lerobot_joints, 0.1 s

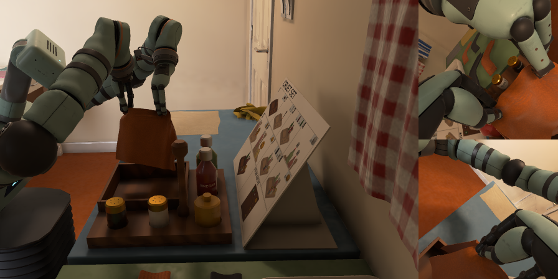R joints 132 65 -57 98 159 -98 14, 484 -56 231, 0 0 -100, 0 100 0, 0, tips 10 38 103, 18 37 103, 2 45 107. L joints 134 38 -58 65 149 -102 8, 574 -57 222, 0 0 -100, 1 100 0, 0, tips 14 -32 105, 16 -44 106, 4 -41 105. Torso joints 46. Base. Camera 693 -913 482, 0 93 -37, 100 -1 -2
{"right_j1.pos": 131.8, "right_j2.pos": 65.3, "right_j3.pos": -57.1, "right_j4.pos": 97.9, "right_j5.pos": 158.8, "right_j6.pos": -97.7, "right_j7.pos": 14.4, "right_grip.pos": 0, "right_thumb_x.pos": 10.4, "right_thumb_y.pos": 37.9, "right_thumb_z.pos": 103.5, "right_index_x.pos": 17.7, "right_index_y.pos": 36.6, "right_index_z.pos": 103.1, "right_middle_x.pos": 2.2, "right_middle_y.pos": 44.8, "right_middle_z.pos": 106.8, "left_j1.pos": 133.6, "left_j2.pos": 37.9, "left_j3.pos": -57.9, "left_j4.pos": 65.0, "left_j5.pos": 148.7, "left_j6.pos": -102.5, "left_j7.pos": 7.8, "left_grip.pos": 0, "left_thumb_x.pos": 14.4, "left_thumb_y.pos": -31.9, "left_thumb_z.pos": 104.5, "left_index_x.pos": 16.4, "left_index_y.pos": -44.0, "left_index_z.pos": 105.7, "left_middle_x.pos": 4.0, "left_middle_y.pos": -41.4, "left_middle_z.pos": 105.1, "t1.pos": 45.7, "forward.pos": 0.0, "left.pos": 0.0, "turn_left.pos": 0.0}

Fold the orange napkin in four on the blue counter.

{"right_j1.pos": 131.9, "right_j2.pos": 65.3, "right_j3.pos": -57.1, "right_j4.pos": 97.7, "right_j5.pos": 159.0, "right_j6.pos": -97.8, "right_j7.pos": 14.4, "right_grip.pos": 0, "right_thumb_x.pos": 14.8, "right_thumb_y.pos": 55.8, "right_thumb_z.pos": 95.2, "right_index_x.pos": 16.0, "right_index_y.pos": 29.5, "right_index_z.pos": 99.8, "right_middle_x.pos": 3.7, "right_middle_y.pos": 34.1, "right_middle_z.pos": 101.0, "left_j1.pos": 133.5, "left_j2.pos": 37.8, "left_j3.pos": -57.9, "left_j4.pos": 64.9, "left_j5.pos": 148.7, "left_j6.pos": -102.5, "left_j7.pos": 7.8, "left_grip.pos": 0, "left_thumb_x.pos": 14.7, "left_thumb_y.pos": -52.7, "left_thumb_z.pos": 95.8, "left_index_x.pos": 16.4, "left_index_y.pos": -28.9, "left_index_z.pos": 98.7, "left_middle_x.pos": 4.2, "left_middle_y.pos": -36.1, "left_middle_z.pos": 101.8, "t1.pos": 45.7, "forward.pos": 0.2, "left.pos": 0.0, "turn_left.pos": 0.0}
